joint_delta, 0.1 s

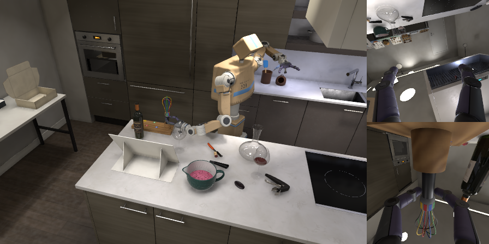R joints 24 13 119 87 50 31 -105, -263 -581 124, -99 -8 13, 8 -100 -1, 25, tips 0 -21 145, 0 21 146. L joints 53 114 -56 142 11 22 -5, 328 246 434, 57 -82 -7, 81 55 20, 126, tips 0 75 146, 0 -74 147. Torso joints 619. Base. Camera 922 -1862 1190, -53 66 -53, 77 63 2

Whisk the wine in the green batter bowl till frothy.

R500500500500500500500522t500487500i500513500 B500500500
